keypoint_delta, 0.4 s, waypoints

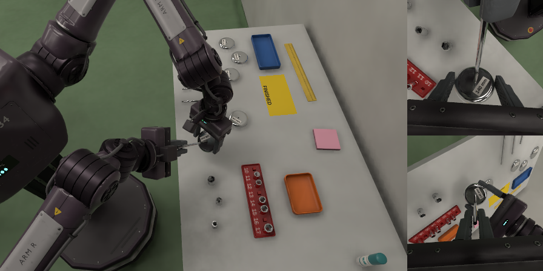R -60 586 310, 51 70 51, 1 -59 81, 10. L 3 668 373, -11 99 -11, -71 0 71, 69. Camera 1623, -1 86 51, 100 1 0

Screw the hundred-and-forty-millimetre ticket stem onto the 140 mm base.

R499500501502502494500497503 L500499500507500493493501507
